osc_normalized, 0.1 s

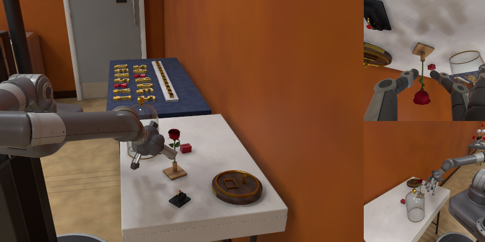R 486 88 124, 24 66 -71, -93 38 4, 27, tips 0 -26 176, 30 125 157, 0 24 178, -30 125 157. Camera 754 -898 725, -18 89 -42, 98 20 0

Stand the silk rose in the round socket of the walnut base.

[0.021, 0.052, -0.021, 0.001, -0.001, -0.007, 0.74, 0.000, 0.007, 0.000, 0.000, 0.000, 0.000, 0.000, -0.011, 0.000, 0.000, -0.008, 0.005]
